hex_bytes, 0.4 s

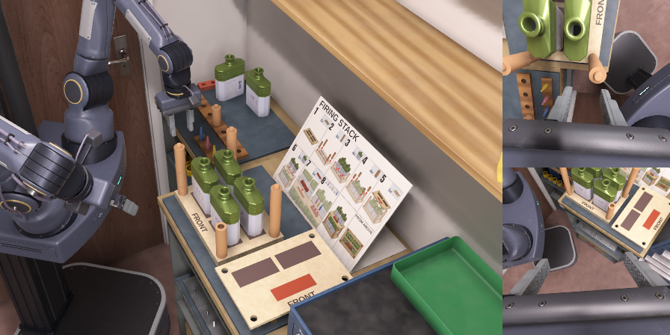R -275 860 847, 21 84 50, 93 0 -38, 110. L -177 1044 1308, 1 100 0, -89 0 -46, 40. Base. Camera 1300, 1 67 74, 100 -1 0

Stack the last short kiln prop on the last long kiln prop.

80580180280080080000049D4FC923800800800A1D800800800
